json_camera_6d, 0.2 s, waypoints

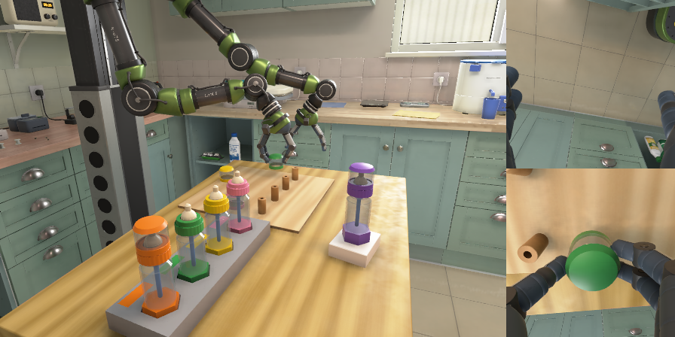R 76 -33 1086, 3 94 33, -92 -11 39, 38, tips 0 -27 144, 12 28 146, -12 28 146. L 212 -91 1347, 2 94 33, -96 -7 26, 126, tips 0 75 145, 12 -74 147, -12 -74 147. Base. Camera 1262, -2 -94 -33
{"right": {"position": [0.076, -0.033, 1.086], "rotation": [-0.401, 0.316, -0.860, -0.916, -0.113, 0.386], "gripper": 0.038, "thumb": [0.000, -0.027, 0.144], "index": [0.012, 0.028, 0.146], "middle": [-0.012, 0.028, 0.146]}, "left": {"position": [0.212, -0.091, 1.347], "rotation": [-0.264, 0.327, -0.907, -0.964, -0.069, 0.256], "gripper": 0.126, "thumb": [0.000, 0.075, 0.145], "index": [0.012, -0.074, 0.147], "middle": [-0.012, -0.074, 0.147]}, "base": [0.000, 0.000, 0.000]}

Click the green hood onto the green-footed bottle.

{"right": {"position": [0.058, -0.047, 1.031], "rotation": [-0.495, 0.302, -0.815, -0.869, -0.146, 0.474], "gripper": 0.023, "thumb": [0.000, 0.002, 0.132], "index": [0.012, 0.003, 0.137], "middle": [-0.012, 0.003, 0.138]}, "left": {"position": [0.212, -0.091, 1.347], "rotation": [-0.264, 0.327, -0.907, -0.964, -0.070, 0.255], "gripper": 0.126, "thumb": [0.000, 0.075, 0.145], "index": [0.012, -0.074, 0.147], "middle": [-0.012, -0.074, 0.147]}, "base": [0.000, 0.000, 0.000]}
